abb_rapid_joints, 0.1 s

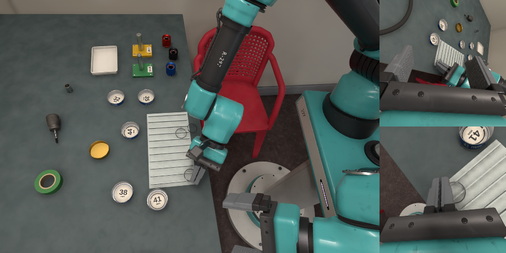R joints -15 54 109 114 21 15, 538 106 25, 30 69 -65, 91 -41 -1, 2. L joints -6 13 147 9 -37 -163, 486 249 201, 84 -18 -51, 20 -77 60, 94. Camera 601 294 631, -6 -50 -87, -100 -3 8
T_ROB_R: MoveAbsJ [-15.0,54.1,109.5,113.7,21.3,15.0], vmax, fine, tool0;
T_ROB_R: g_MoveTo 2.1;
T_ROB_L: MoveAbsJ [-5.9,13.2,146.7,8.9,-37.1,-162.8], vmax, fine, tool0;
T_ROB_L: g_MoveTo 94.0;

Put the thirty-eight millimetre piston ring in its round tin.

T_ROB_R: MoveAbsJ [-15.5,53.2,109.4,112.1,20.8,17.2], vmax, fine, tool0;
T_ROB_R: g_MoveTo 5.2;
